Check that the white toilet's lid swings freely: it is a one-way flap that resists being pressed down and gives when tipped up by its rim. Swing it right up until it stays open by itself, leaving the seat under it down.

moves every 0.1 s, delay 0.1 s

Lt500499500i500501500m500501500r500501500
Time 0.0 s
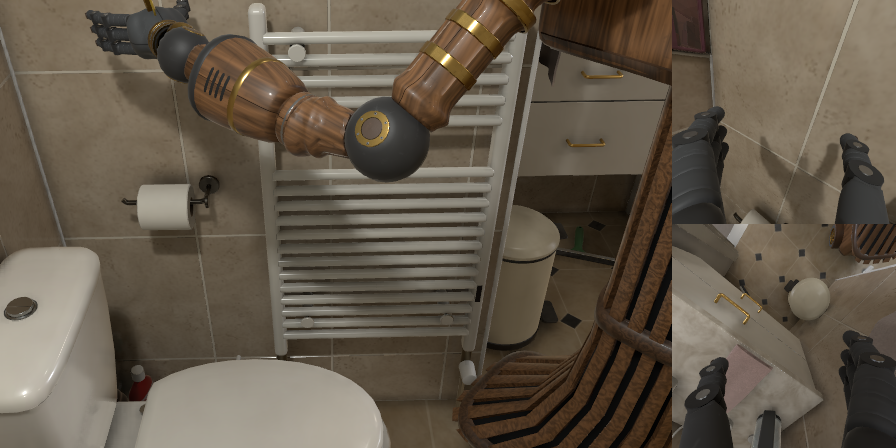C536 R651636669500600500431500428126t500425645i523574647m500574647r477574647e707565606 L420599529452507587587488549126t500576645i523426647m500426647r477426647e516600425

L501503500500499499500t500491500i500509500m500509500r500509500
L503507500501498498500t500488500i500512500m500512500r500512500
L506513499501497497500t500489500i500511500m500511500r500511500
L508520498502496496500t500491500i500511500m500511500r500511500
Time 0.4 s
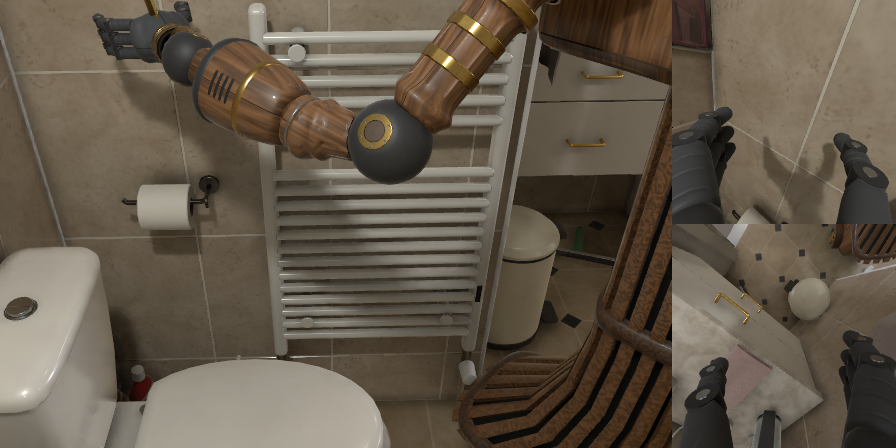C536 R651636669500600500431500427126t500425645i523574647m500574647r477574647e707565606 L422603529450508586585485551110t500565645i523438647m500438647r477438647e518601425

L510527497503494494500t500493500i500511500m500511500r500511500
L513533495504492492500t500494500i500511500m500511500r500511500
L516538493505491491500t500494500i500511500m500511500r500511500
L519542491506490490500t500493499i500511500m500511500r500511500
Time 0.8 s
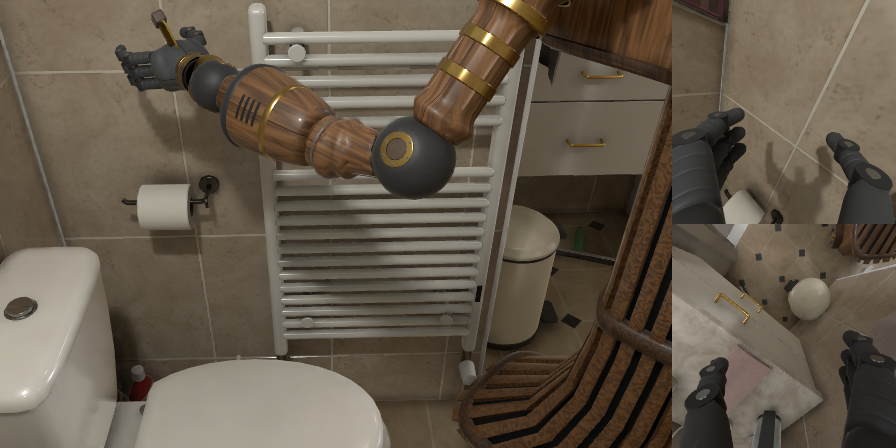C536 R651636669500600500431500427126t500425645i523574647m500574647r477574647e707565606 L426615527443509581578474557092t500559646i523449647m500449647r477449647e524605425

L521543488506489489500t500492499i500511500m500511500r500511500
L521542485507488489500t500491500i500504500m500504500r500504500
L521541483507488490500t500490500i500505500m500505500r500505500
L522540482507488490500t500490500
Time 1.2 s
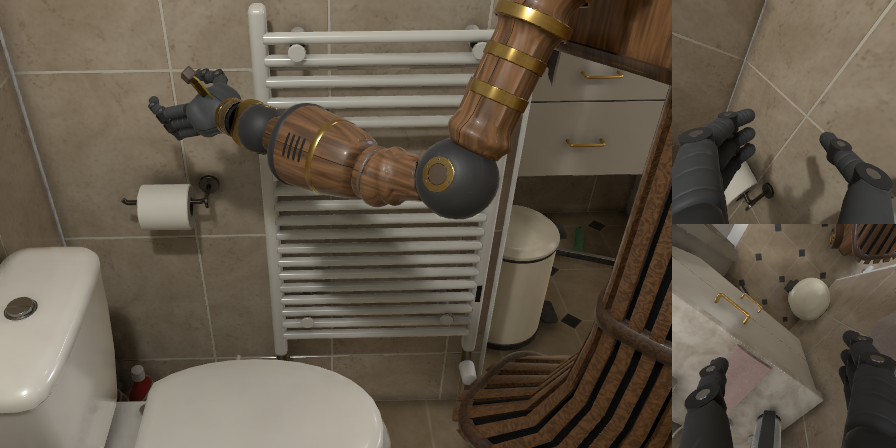C536 R651636669500600500431500427126t500425645i523574647m500574647r477574647e707565606 L435634521431511571561456566074t500550645i523459647m500459647r477459647e538612424

L522539481507488490500t500501500i500501500m500501500r500501500
L522539480508488490500t500493499i500506499m500506499r500506499
L523539479508488490500t500497500i500501500m500501500r500501500
L525537478508488490500
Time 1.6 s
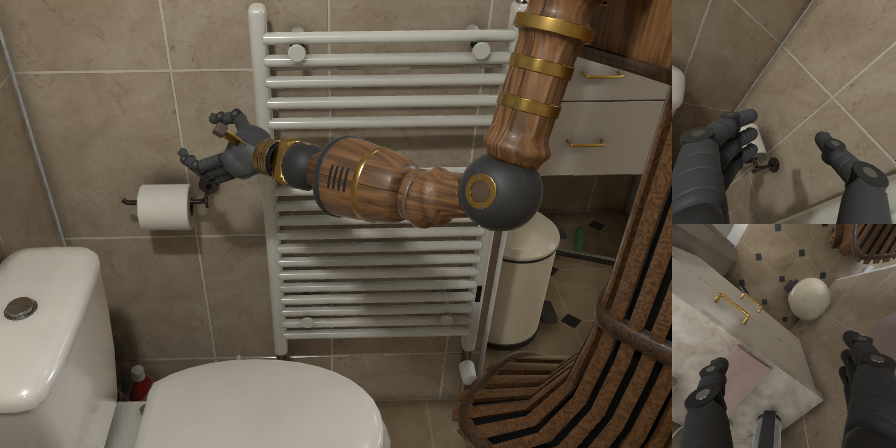C536 R651636669500600500431500427126t500425645i523574647m500574647r477574647e707565606 L445652512421515559540440569063t500544645i523463646m500463646r477463646e551617424

L525536477508489490500t500495500i500501500m500501500r500501500
L526536476508489491500t500497500i500499500m500499500r500499500
L526536476508488491500t500498500
L527535477508488491500
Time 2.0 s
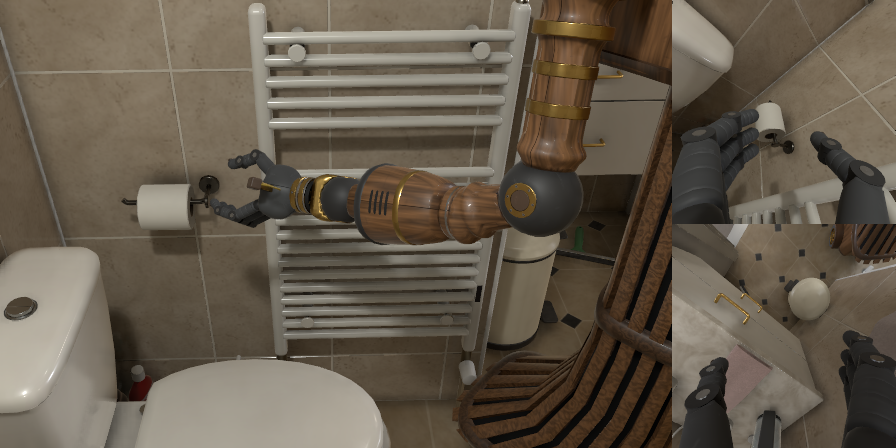C536 R651636669500600500431500427126t500425645i523574647m500574647r477574647e707565606 L456668501414521547518427566059t500540645i523463647m500463647r477463647e564619424

L528534477508489491500
L528534477508489491500
L529534477508489492500
L530532478508489492500
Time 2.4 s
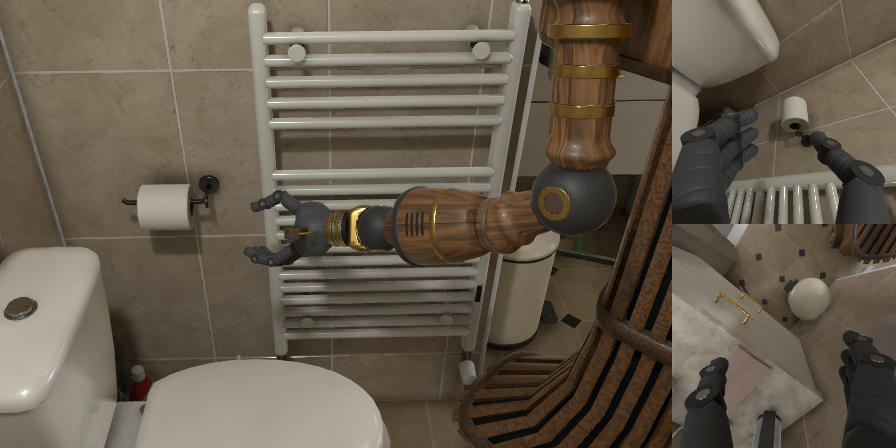C536 R651636669500600500431500427126t500425645i523574647m500574647r477574647e707565606 L469684491410528534497418557060t500540645i523462647m500462647r477462647e574619425

L531532478507489492500
L531531478507489492500
L533531478508489492500
L533531479508489492500
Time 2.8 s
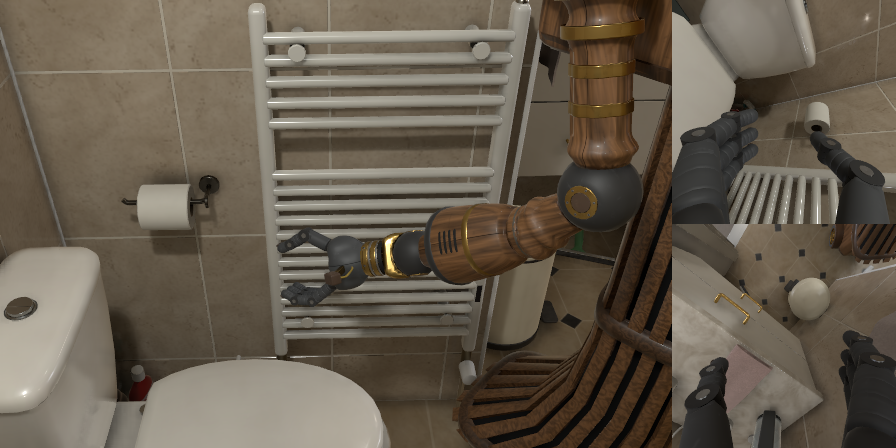C536 R651636669500600500431500427126t500425645i523574647m500574647r477574647e707565606 L483698481409536523478414545060t500540645i523462647m500462647r477462647e583619427

L534530480507489492500
L535529479507489492500
L536528480507489492500
L536527481507490493500
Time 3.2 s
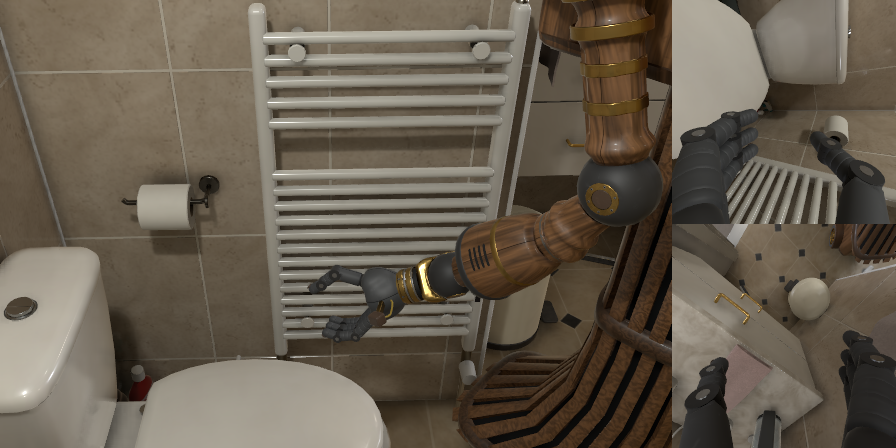C536 R651636669500600500431500427126t500425645i523574647m500574647r477574647e707565606 L500713470412545511459413527060t500540645i523462647m500462647r477462647e591618430

L537527481507490493500
L538526481507489493500
L536524483506489493500
L533521485505490493500
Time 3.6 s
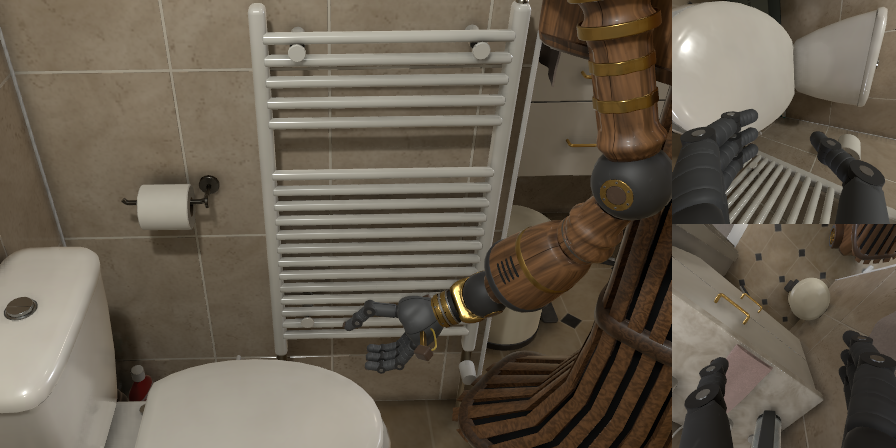C536 R651636669500600500431500427126t500425645i523574647m500574647r477574647e707565606 L515724463415552504448415512060t500540645i523462647m500462647r477462647e595618432

L529517487505492494500
L524514489504494496500
L518510493503495497500
L512507495502496498500
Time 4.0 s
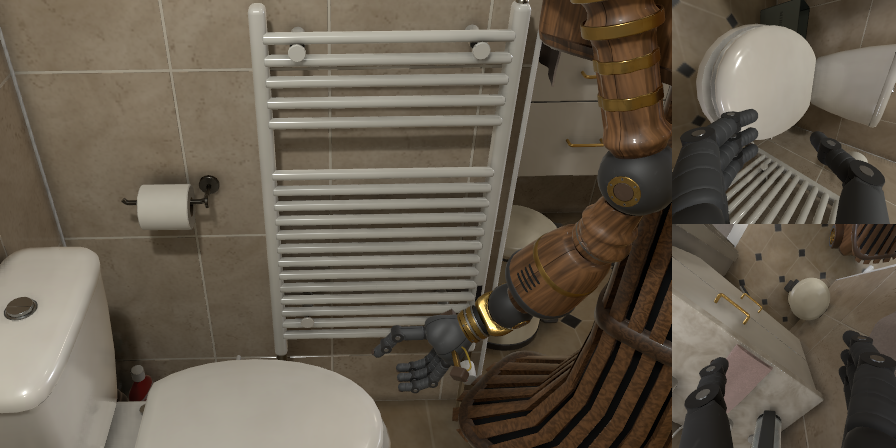C536 R651636669500600500431500427126t500425645i523574647m500574647r477574647e707565606 L527731458419559498441419500060t500540645i523462647m500462647r477462647e597618434

L507504496501498498500
L502501499500499499500
hold
hold
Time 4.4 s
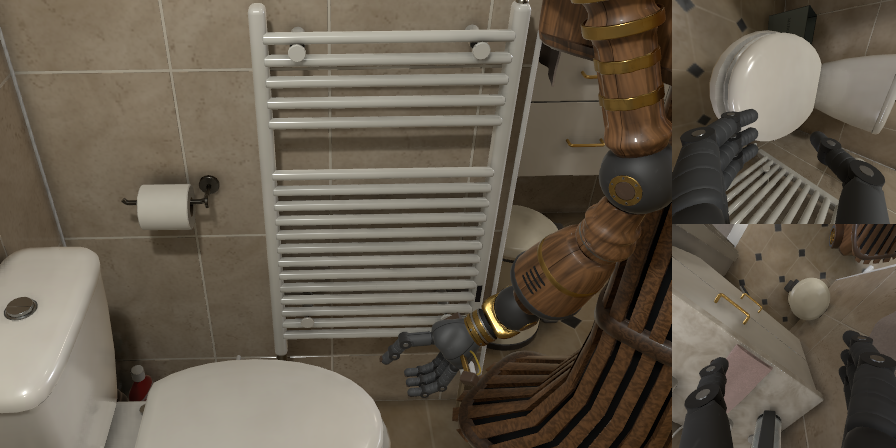C536 R651636669500600500431500427126t500425645i523574647m500574647r477574647e707565606 L530733456420560496440420497060t500540645i523462647m500462647r477462647e598618435

L500500500
R500501500 L500502500
R500507500e501506500 L500507500e500508500
R500515499e501514500 L500514500e501515499
R500521499e500521500 L500521500e499520501
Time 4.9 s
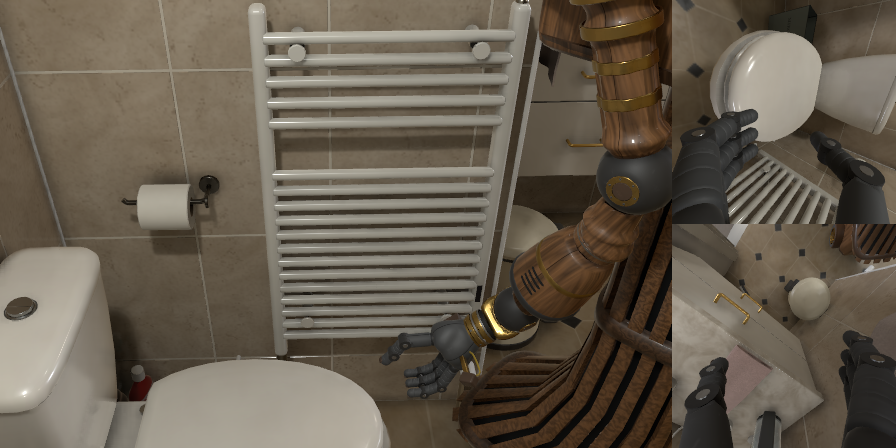C536 R651638669500600500431500427126t500425645i523574647m500574647r477574647e707567605 L530734457420560496440420497060t500540645i523462647m500462647r477462647e598619435

R500525500e498526499 L500525500e495523504
R500524501e498526499 L500525500e496523503
R500520501e500521500 L500521499e500521500
R500519500e500520500 L500520500e500520500
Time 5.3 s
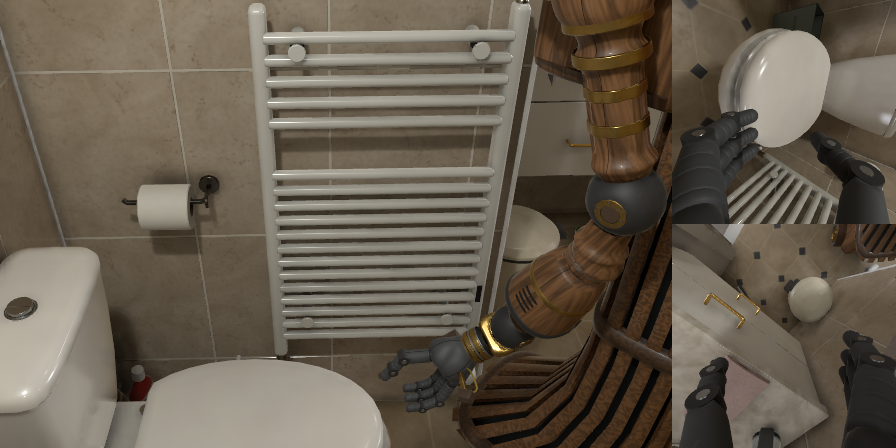C536 R651649669500600500431500427126t500425645i523574647m500574647r477574647e707578605 L530745457420560496440420497060t500540645i523462647m500462647r477462647e596629437

R500519499e500519500 L500520500e500520500
R500520500e500520500 L500520500e500520500
R500520500e500519500 L500519500e501520499
R500519500e501519500 L500519500e501520499
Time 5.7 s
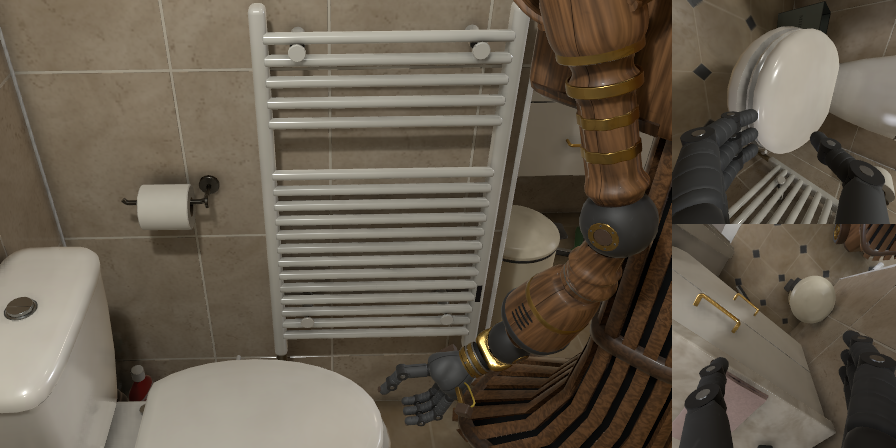C536 R651658669500600500431500427126t500425645i523574647m500574647r477574647e707587605 L530754456420560496440420497060t500540645i523462647m500462647r477462647e596638437

R500518500e501518501 L500519500e501520499
R500515500e502515502 L500515500e505518496
R500509500e502508502 L500509500e506512495
hold
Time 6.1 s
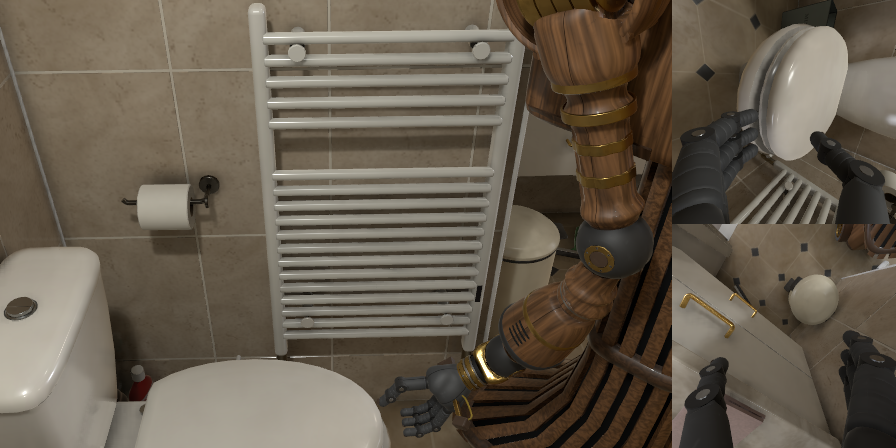C536 R651666669500600500431500428126t500425645i523574647m500574647r477574647e707595605 L530762457420560496440420497060t500540645i523462647m500462647r477462647e597647436

hold
L500500500
hold
hold
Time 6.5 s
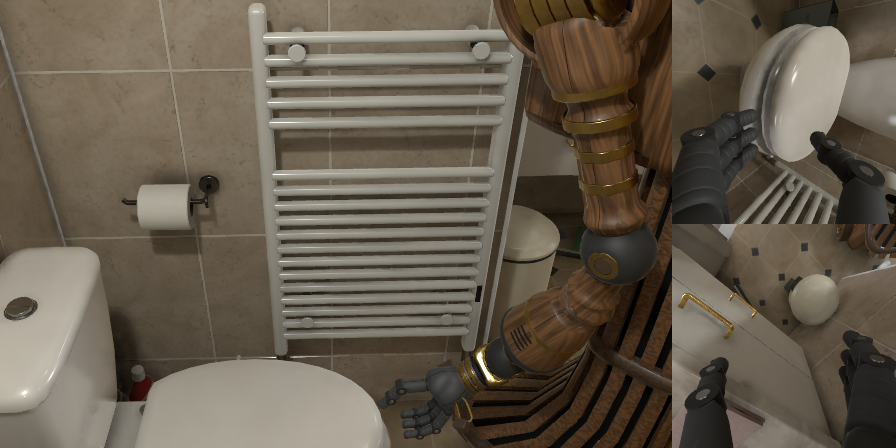C536 R651666669500600500431500427126t500425645i523574647m500574647r477574647e707595606 L530763457420560496440420497060t500540645i523462647m500462647r477462647e598648435

L497501500
L493503500
L488505499
L486506499
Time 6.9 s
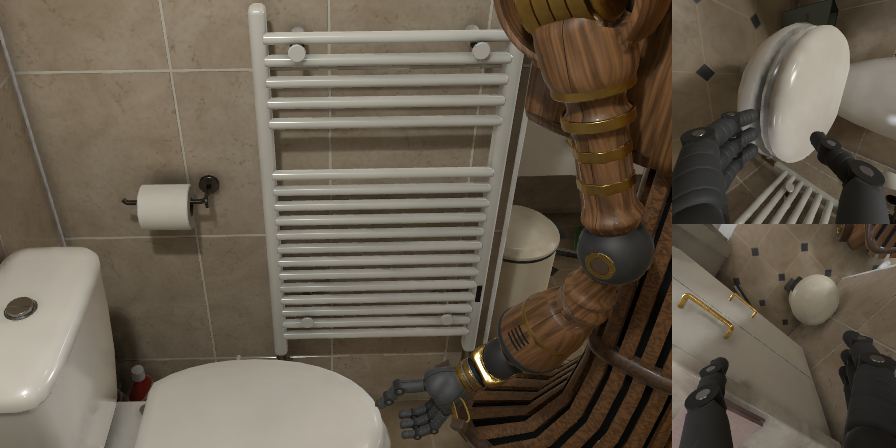C536 R651666669500600500431500427126t500425645i523574647m500574647r477574647e707595606 L529763457420560496440420497060t500540645i523462647m500462647r477462647e597649435

L485504500
L486503499
L488502500
L491501500500499500500
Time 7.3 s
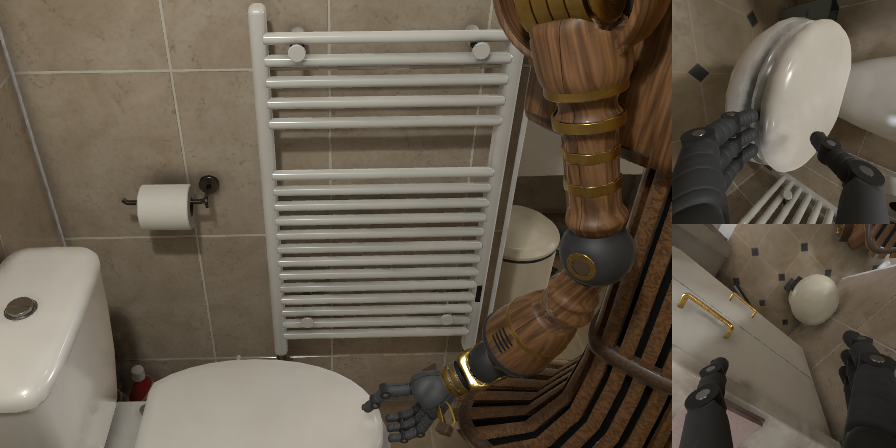C536 R651666669500600500431500427126t500425645i523574647m500574647r477574647e707595606 L521765456420560496440420497060t500540645i523462647m500462647r477462647e590651437

L493500499
L493499500
L494500500
Lm500502501
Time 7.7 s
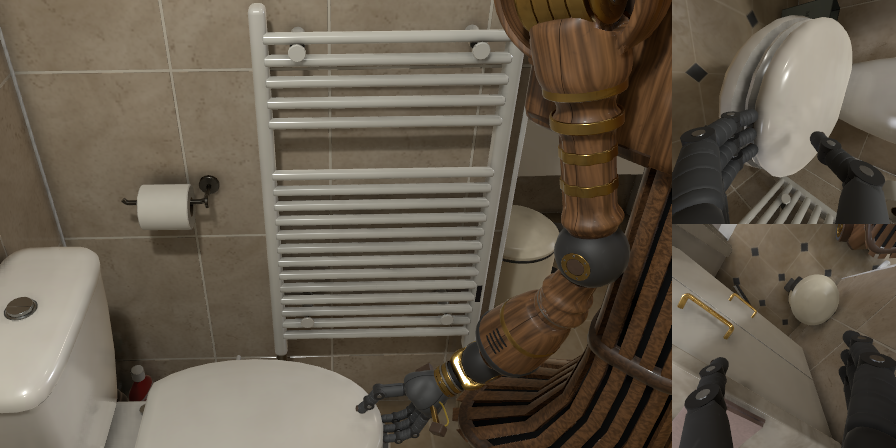C536 R651667669500600500431500427126t500425645i523574647m500574647r477574647e707595606 L520765456421561495439421497062t500540645i523462647m500460646r477462647e590651437

hold
hold
L494497500500501503500m500503502
L493493500500501504500
R500499499 L493489500500500506500
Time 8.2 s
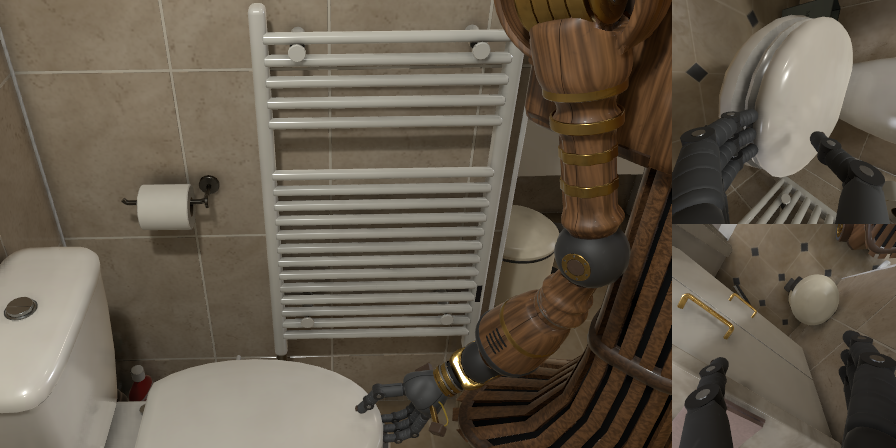C536 R651667669500600500431500427126t500425645i523574647m500574647r477574647e707596606 L520765456421561496439421497063t500540645i523462647m500460646r477462647e590651436

L495486500500500508500m500507501
L496482500499500509500m500510500r500503500
L497478500499500510500m500514499r500504500
L497473500499500512500m500517499r500505500
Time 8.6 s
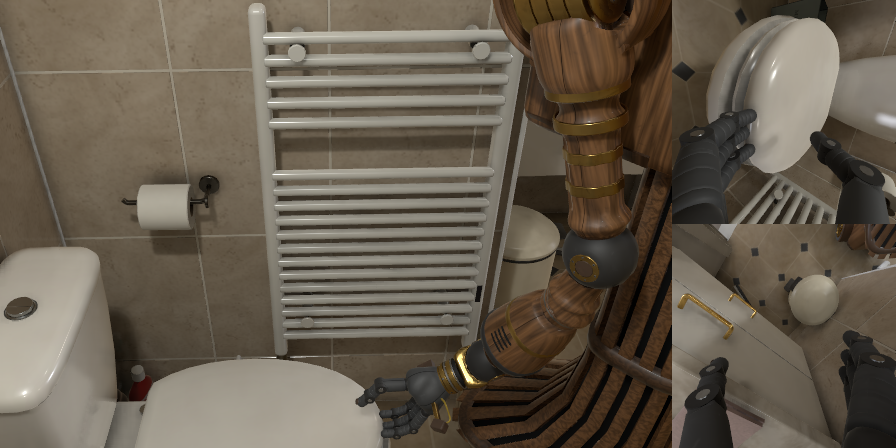C536 R651666668500600500431500427126t500425645i523574647m500574647r477574647e708595606 L520760456416555496445416497070t500540645i523461647m500452648r477458647e593650435

L496469500499500514500m500520498r500506500
L494465500500500515500m500522498
L492460500500500516500m500525497
L489455500499500517500m500527497r500499500
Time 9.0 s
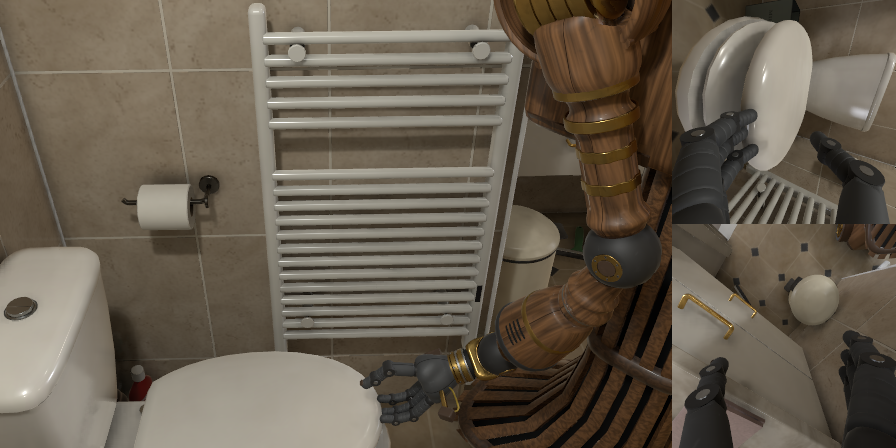C536 R651666669500600500431500427126t500425645i523574647m500574647r477574647e708595606 L520746456408539495461408498071t500540645i523461647m500451647r477464647e601646431

L485451500499500517500m500528497
L480449499499500515500m500527497
L476449499499500513500m500523497
L474450499500500512500m500518498r500496500
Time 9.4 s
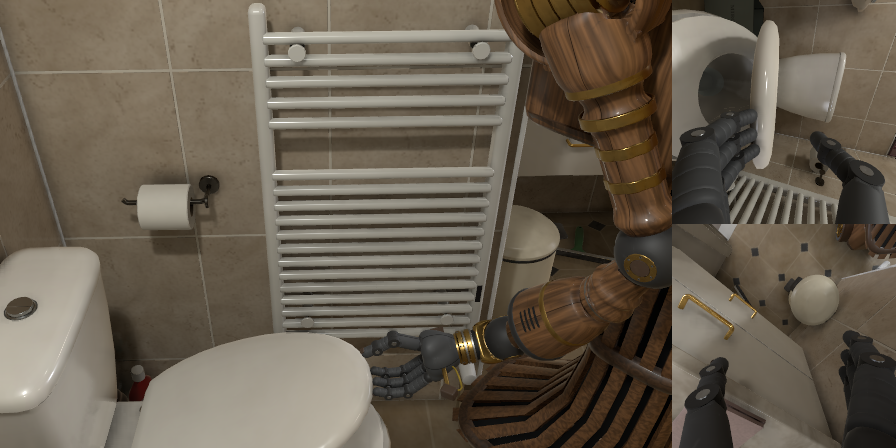C536 R651666669500600500431500427126t500425645i523574647m500574647r477574647e708595606 L517728456403524495476403499058t500540645i523462647m500464645r477465646e607642426

L472451499500500510500
L470453498499500508500i500495501m500513499r500493501
L468455498499500507500i500493501m500511499r500492501
L466457498i500492501m500509500r500490502
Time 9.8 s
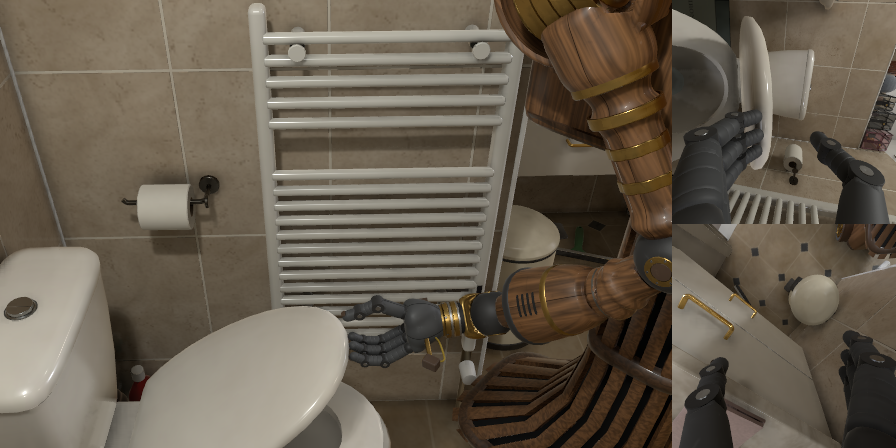C536 R651666669500600500431500427126t500425645i523574647m500574647r477574647e707595606 L507706456401513495487401499053t500540645i523467646m500469645r477468645e608637418

L465458498500500504500i500497500m500506500r500488502
L464460498i500501500m500504500r500486502
L462462497499499503500m500503500r500486502
L460464497m500502500r500485502
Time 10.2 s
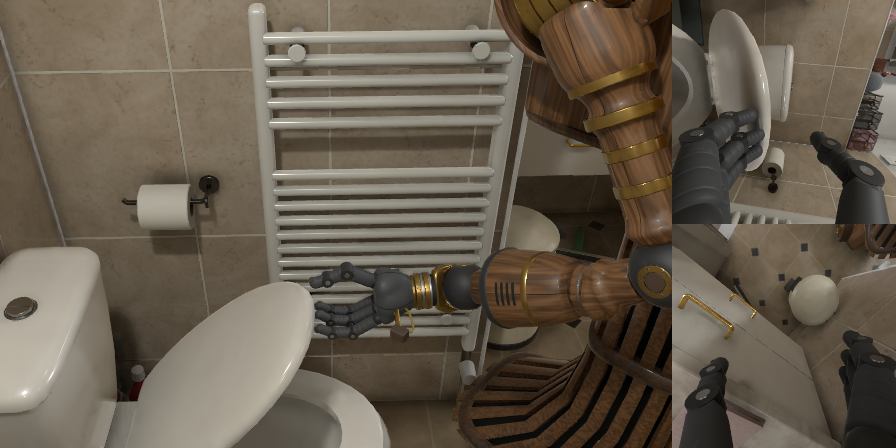C536 R651666669500600500431500427126t500425645i523574647m500574647r477574647e708595606 L494688455400509496491400499052t500540645i523460647m500470646r477468646e601634407

L458466497m500501500r500484501
L456468497m500499500r500484501
L455471497m500499500r500484501
L453474497m500498500r500484501
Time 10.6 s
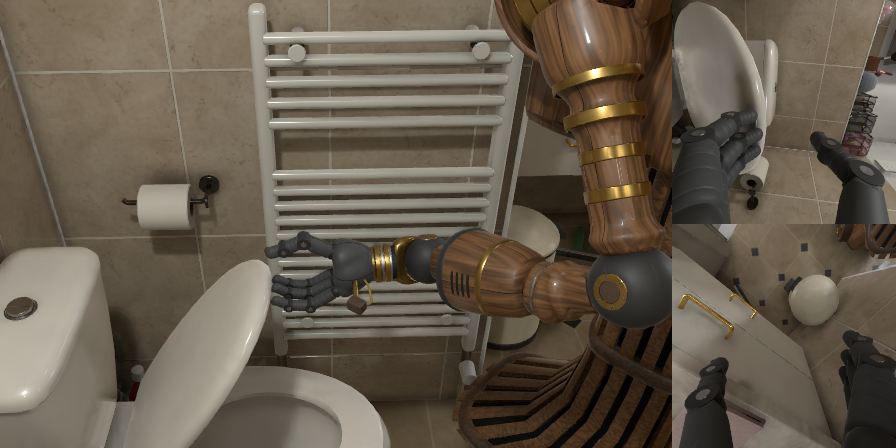C536 R651667669500600500431500427126t500425645i523574647m500574647r477574647e708595606 L477673454400507496493400499055t500540645i523462647m500468647r477465646e583632397

L452476496m500498500r500484501
L451479496m500496500r500483501
L450481496m500496500
L449484495r500483501
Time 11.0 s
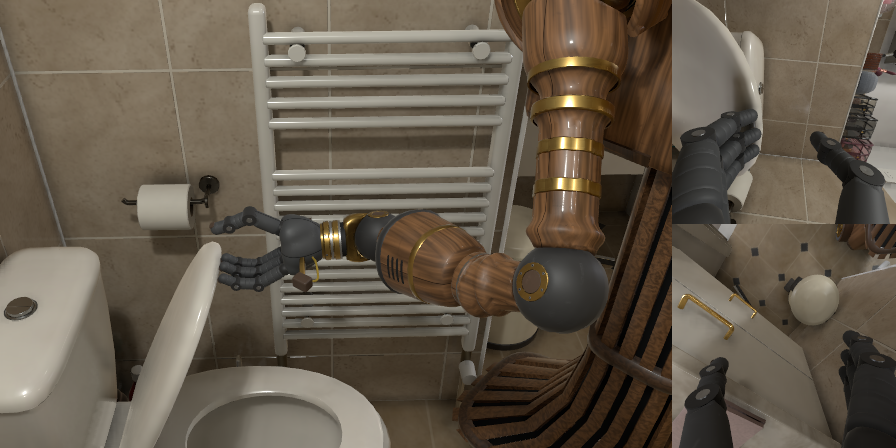C536 R651667669500600500431500427126t500425645i523574647m500574647r477574647e708595606 L457661453400507496493400499057t500540645i523462647m500465647r477464646e559625390

L449486495r500483500
L450489496r500483500
L452488498m500499500r500505499
L457490498r500512500
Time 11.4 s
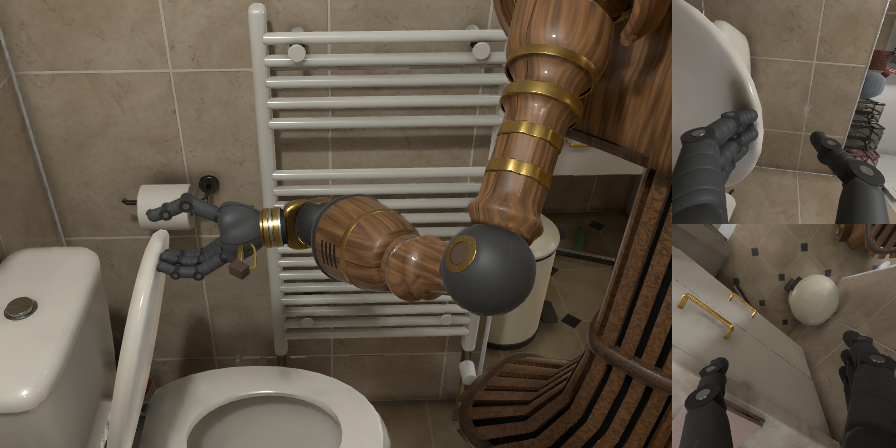C536 R651666668500600500431500427126t500425645i523574647m500574647r477574647e708595606 L435655452400507495493400500060t500540645i523462647m500462647r477449647e540619390

L462493498r500512500
L467496498r500507500
L471497498r500504500
L476498498r500503500
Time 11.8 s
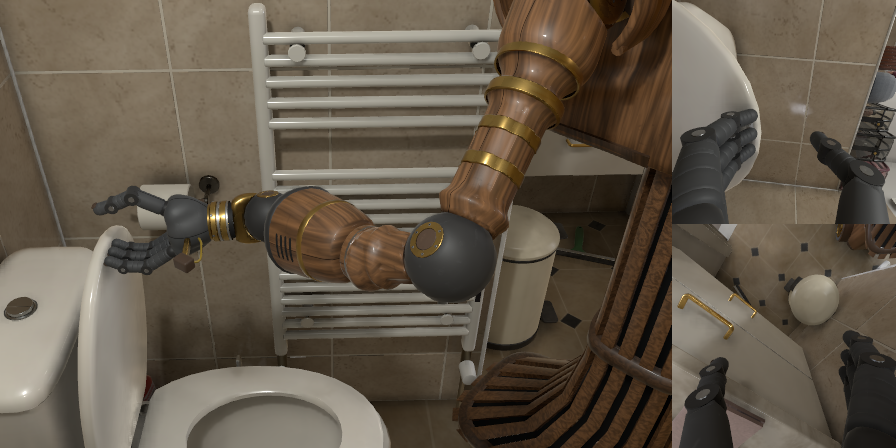C536 R651666669500600500431500427126t500425645i523574647m500574647r477574647e708595606 L416651451400507495493400500061t500540645i523462647m500461647r477460647e531620397

L481499499r500503500
L487499500
L491499500r500501500
L495500499
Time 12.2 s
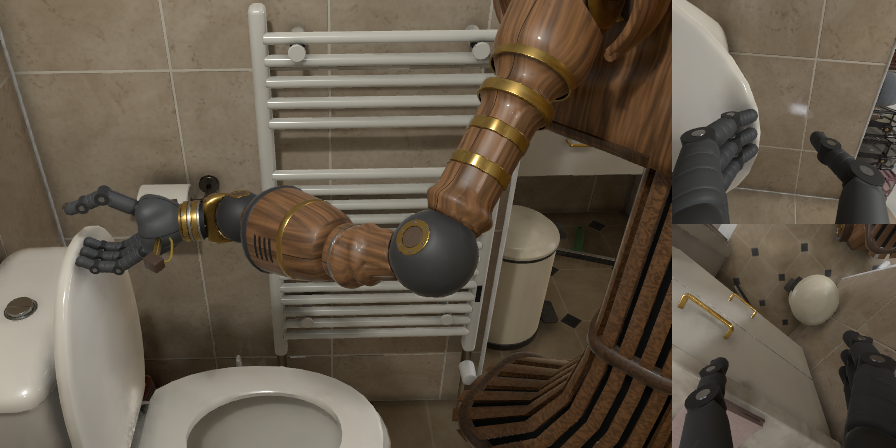C536 R651666669500600500431500427126t500425645i523574647m500574647r477574647e708595606 L408651450400507495493400500061t500540645i523462647m500461647r477462647e528622400

hold
Lr500499500
hold
L501500500
L506500500
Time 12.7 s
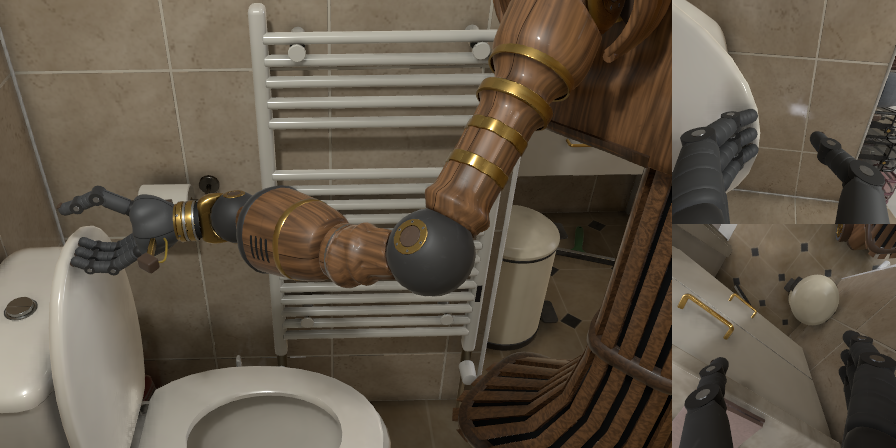C536 R651666669500600500431500427126t500425645i523574647m500574647r477574647e708595606 L407651450400507495493400500061t500540645i523462647m500461647r477462647e528622401

L512500501t500504500i500496500m500496500r500496500
L519501501t500513500i500487500m500488500r500487500
L527504501t500521500i500480500m500480500r500480500
L535508501t500527500i500479500m500477500r500476500
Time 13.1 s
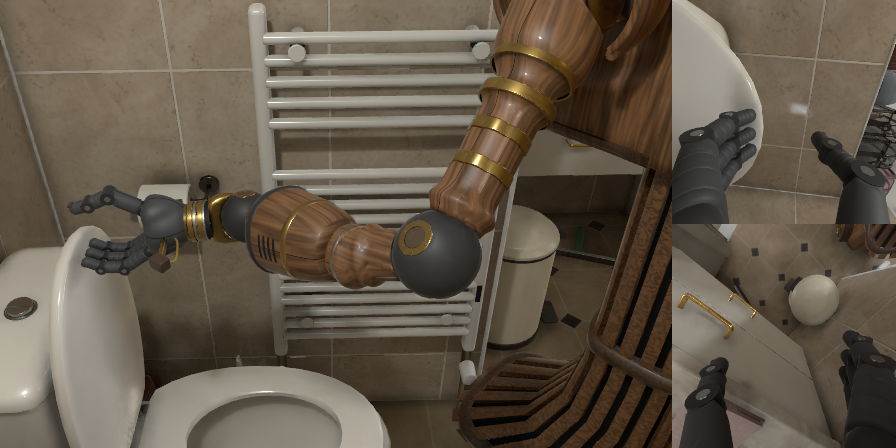C536 R651666669500600500431500427126t500425645i523574647m500574647r477574647e708595606 L414652451400507495493400500074t500546645i523454647m500454647r477455647e531620397

L540513501t500526499i500480500m500480500r500479500
L540517502t500519498m500487500r500487500
L538520502t500510499i500490500m500491500r500490499
L532520501i500493499m500494499
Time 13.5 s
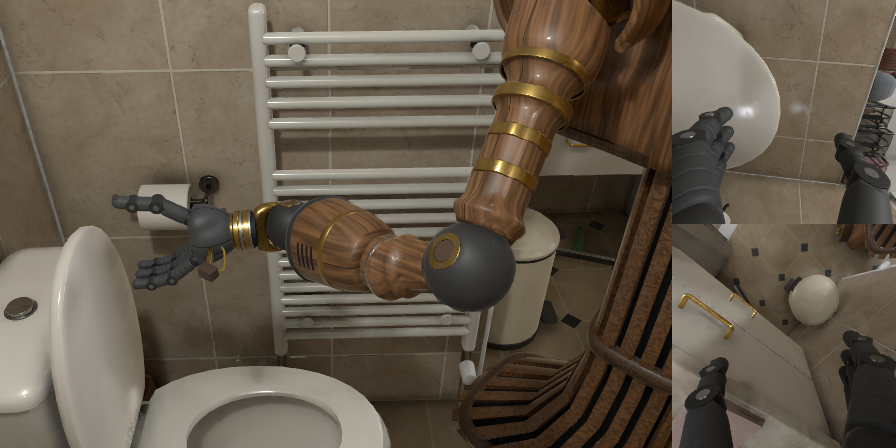C536 R651666668500600500431500427126t500425645i523574647m500574647r477574647e708595606 L429657451400507495493400500122t500572645i523433647m500432647r477431647e539622394

L525518501
L518513501
L511509500m500499500
L505505500
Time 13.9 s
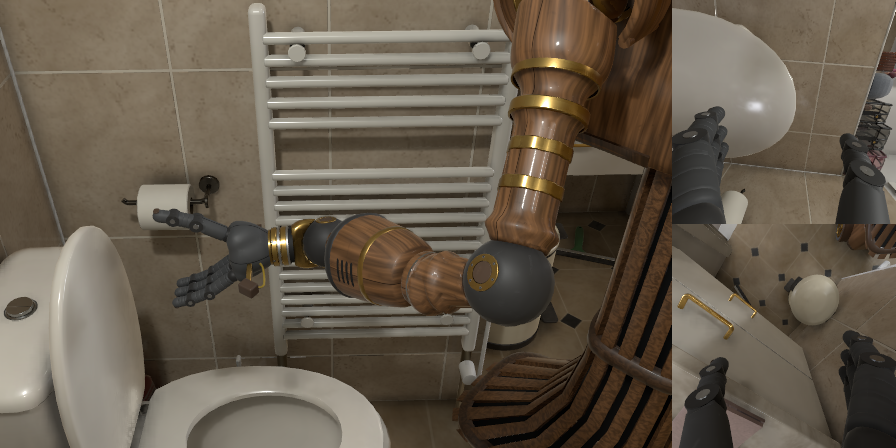C536 R651666669500600500431500427126t500425645i523574647m500574647r477574647e708595606 L441665452400507494493400500126t500576645i523426647m500426646r477426646e550628395

hold
hold
hold
hold
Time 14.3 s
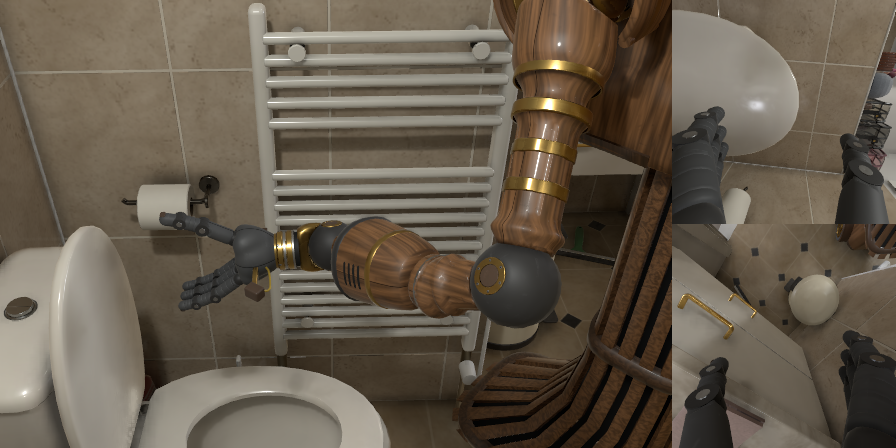C536 R651666669500600500431500427126t500425645i523574647m500574647r477574647e708595606 L442666452400507495493400500126t500576645i523426646m500426646r477426646e552629395

hold
hold
hold
hold
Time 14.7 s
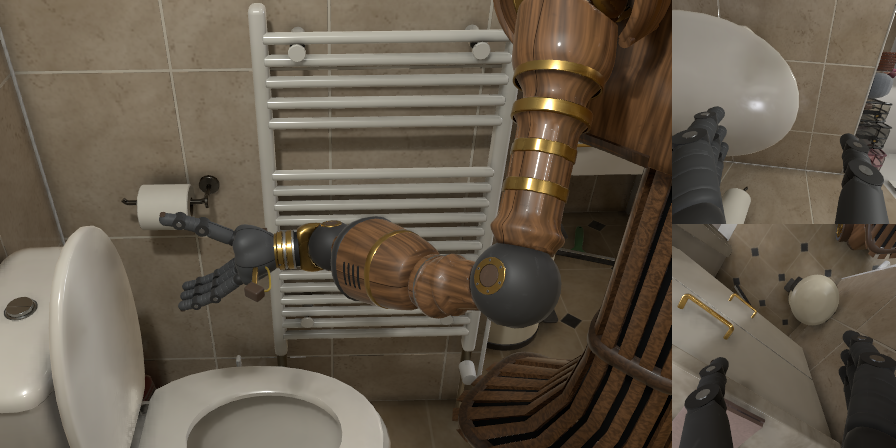C536 R651666669500600500431500427126t500425645i523574647m500574647r477574647e708595606 L442666452400507495493400500126t500576645i523426646m500426646r477426646e552629395

hold
